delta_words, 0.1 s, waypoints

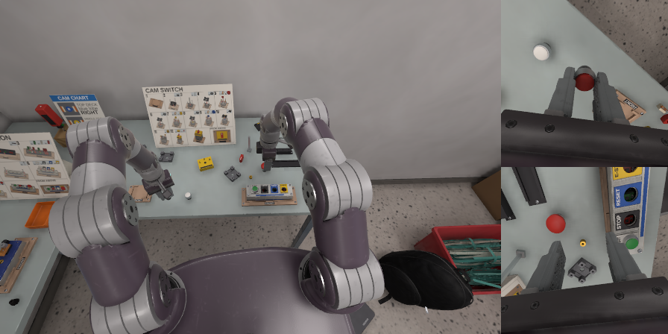R 68 741 534, -1 100 0, 3 0 -100, 54. L -338 785 405, -2 100 0, -87 -1 -49, 27. Base. Camera 891, 0 82 57, 100 0 0

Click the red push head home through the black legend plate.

R right 35 up 9 away 62 tipaway 0 L right 119 up 22 away 17 ccw 13 close 26 B499500500
